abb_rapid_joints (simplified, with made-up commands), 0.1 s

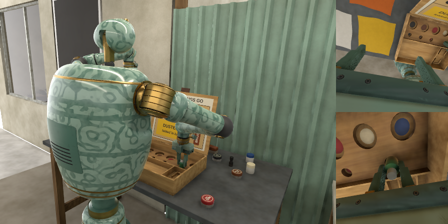R joints 70 29 -94 95 93 -91 96, 432 -116 51, 0 0 -100, 1 -100 0, 29. L joints 120 56 -93 99 155 -132 93, 449 308 419, 0 0 -100, 0 -100 0, 110. Torso joints 383. Base. Camera -514 -686 599, 79 56 -23, 59 -81 4
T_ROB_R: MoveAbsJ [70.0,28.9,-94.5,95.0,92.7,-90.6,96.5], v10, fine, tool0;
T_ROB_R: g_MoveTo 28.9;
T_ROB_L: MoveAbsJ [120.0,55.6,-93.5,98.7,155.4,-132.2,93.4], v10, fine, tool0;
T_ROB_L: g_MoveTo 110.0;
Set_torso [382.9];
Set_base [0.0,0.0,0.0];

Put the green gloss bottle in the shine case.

T_ROB_R: MoveAbsJ [69.6,28.8,-94.5,94.6,92.2,-90.2,96.2], v20, fine, tool0;
T_ROB_R: g_MoveTo 23.6;
Set_base [0.2,0.0,0.0];
